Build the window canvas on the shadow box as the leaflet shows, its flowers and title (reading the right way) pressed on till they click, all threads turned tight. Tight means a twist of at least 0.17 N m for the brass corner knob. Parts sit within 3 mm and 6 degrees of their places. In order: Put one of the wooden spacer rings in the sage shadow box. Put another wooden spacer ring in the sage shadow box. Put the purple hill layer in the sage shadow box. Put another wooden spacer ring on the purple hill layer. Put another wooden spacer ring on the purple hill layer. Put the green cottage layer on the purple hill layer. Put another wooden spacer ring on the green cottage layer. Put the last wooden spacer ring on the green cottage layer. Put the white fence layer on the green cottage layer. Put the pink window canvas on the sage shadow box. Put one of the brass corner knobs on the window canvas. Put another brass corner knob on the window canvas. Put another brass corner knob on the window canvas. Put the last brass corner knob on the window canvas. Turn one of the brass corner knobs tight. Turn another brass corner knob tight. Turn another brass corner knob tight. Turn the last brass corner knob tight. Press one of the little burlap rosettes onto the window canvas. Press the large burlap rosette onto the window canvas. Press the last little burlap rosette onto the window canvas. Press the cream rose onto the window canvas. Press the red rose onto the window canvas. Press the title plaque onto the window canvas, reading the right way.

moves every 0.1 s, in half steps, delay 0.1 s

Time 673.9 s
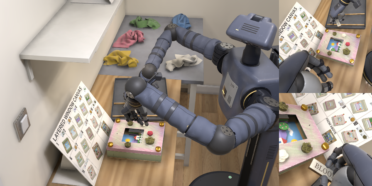C536 R488767577501600500409501460009t518530606i518563608m506545563r490542556l478542551e543699662 L503706485538592491556470423004t515463625i524444625m506444625r490460567l478461560e561683435

R460496419500538500500e435502407
R460496419500538500500e441502399
R460494419500538502500e449502398
R462494421500538502500e458502395
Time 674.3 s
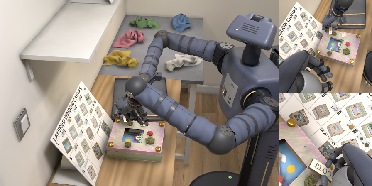C536 R478766560502600500401502487009t518530606i518563608m506545563r490542556l478542551e529699642 L503706485538592491556470423004t515463625i524444625m506444625r490460567l478461560e561683435

R462494423500536500500
R469502438500530500500
R479510456500520500500
R488510477500512502500
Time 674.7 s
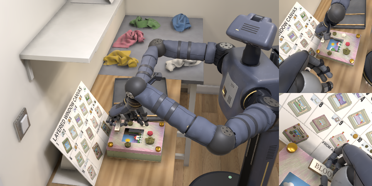C536 R471766545502600499401502511009t518530606i518563608m506545563r490542556l478542551e521700620 L503706485538592491556470423004t515463625i524444625m506444625r490460567l478461560e561683435

R496506494
hold
hold
hold
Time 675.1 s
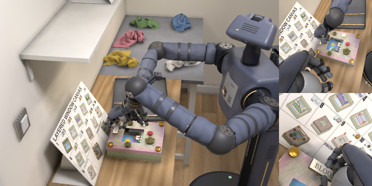C536 R470767544501600499401501515009t518530606i518563608m506545563r490542556l478542551e520702616 L503705485538592491556470423004t515463625i524444625m506444625r490460567l478461560e561683435

R500510500
R500520500
R500526500498500500500
R498524498
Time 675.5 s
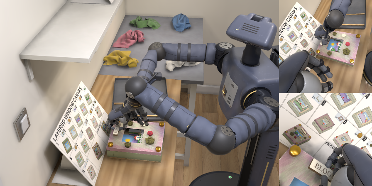C536 R470770544501600499401501514009t518530606i518563608m506545563r490542556l478542551e520703616 L503705485538592491556470423004t515463625i524444625m506444625r490460567l478461560e561683435

R500520500
R500512500
R500508500
R500508500
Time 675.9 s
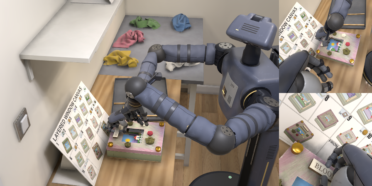C536 R470774544501600499401501515009t518530606i518563608m506545563r490542556l478542551e520705615 L503706485538592491556470423004t515463625i524444625m506444625r490460567l478461560e561683435

R500506500
R500504500
R500502500
hold
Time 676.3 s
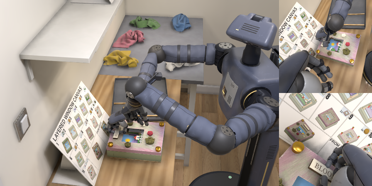C536 R470775543501600499401501515009t518530606i518563608m506545563r490542556l478542551e520706615 L503705485538592491556470423004t515463625i524444625m506444625r490460567l478461560e561683435

hold
Rt500502499i500495498
Rt500501500i500498500
Rt500499500i500501500
Rt500497500i500502500
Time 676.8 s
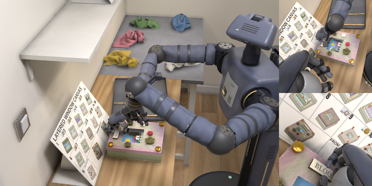C536 R470775543501600499401501515009t518530607i518563608m506545563r490542556l478542551e520706615 L503705485538592491556470423004t515463625i524444625m506444625r490460567l478461560e561683435

Rt500496501i500504500
Rt500495500i500504500
Rt499496499i499506499m500499505r500500503l500498504
Ri499504499m500498507r500499504l500499503
